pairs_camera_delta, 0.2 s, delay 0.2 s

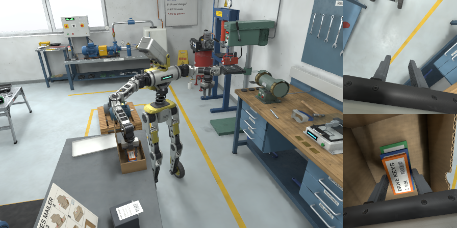R -263 275 1591, 3 89 46, 96 -15 22, 52. L 295 -152 1985, 3 89 46, 82 -28 49, 40. Base. Camera 1007, -3 -89 -46

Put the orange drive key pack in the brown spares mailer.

R: position x=+4 y=-58 z=-19 rotation rx=+0.0 ry=-0.7 rz=-0.3 grip=-8 | L: position x=+0 y=+0 z=+0 | base forward=+0 left=+0 turn_left=+0.0
